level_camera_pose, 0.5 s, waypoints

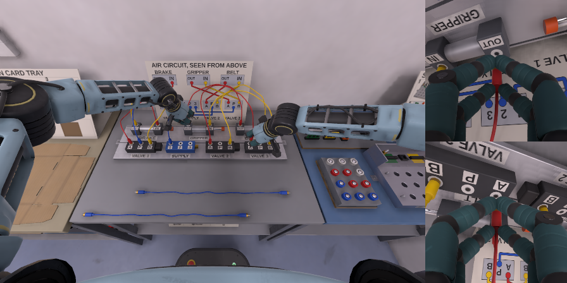R 167 525 404, -15 91 39, -94 -1 -34, 0, tips 19 -6 131, 19 7 131, -19 10 131, -19 -9 131. L -118 515 507, 15 91 39, -94 0 35, 0, tips 19 5 131, 19 -7 131, -19 -8 132, -19 10 132. Base. Head 0 53. Camera 624, 0 80 60, 100 0 0
R542631351485591539406499466000t500500500i500500500m500500500r500500500 L470629377515591539406500535000t500500500i500500500m500500500r500500500 B500500500 E500500

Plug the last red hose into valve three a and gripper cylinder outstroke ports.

R542633351486589543406501466000t500503499i500496498m500494497r500506497 L470631376516590541406501535000t500497499i500505498m500507497r500493497 E501500
